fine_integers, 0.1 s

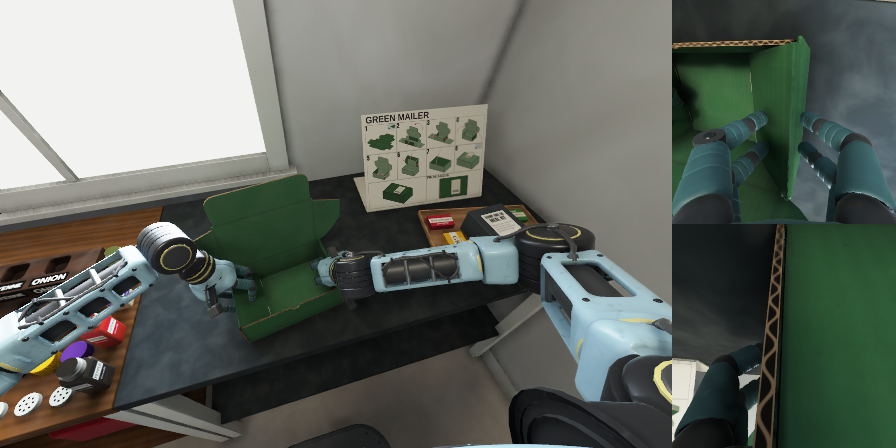R 506 -99 37, 66 9 -75, -18 98 -4, 3, tips 18 -8 128, 19 11 127, -19 10 129, -19 -9 129. L 458 118 67, 6 -26 -96, -17 95 -27, 31, tips 19 23 131, 19 -24 131, -19 -24 132, -19 23 131. Base. Head -15 47. Camera 127 -20 612, 66 -18 -73, -26 -97 0
50642,-9918,3748,-2307,24052,350,296,1818,-784,12834,1857,1132,12738,-1857,992,12914,-1857,-861,12939,45799,11779,6703,-2804,30692,-4195,3127,1859,2344,13123,1857,-2403,13146,-1857,-2389,13160,-1857,2324,13107,0,0,0,-2609,8202

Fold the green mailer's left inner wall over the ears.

50824,-9993,3012,-2261,23758,375,0,1823,1014,11801,1857,-1165,11375,-1857,-2079,10832,-1857,2336,10760,46001,11973,5900,-2776,30178,-1831,2958,1858,2263,13057,1857,-2306,13139,-1857,-2298,13116,-1857,2221,13083,1,-1,2,-2604,8202
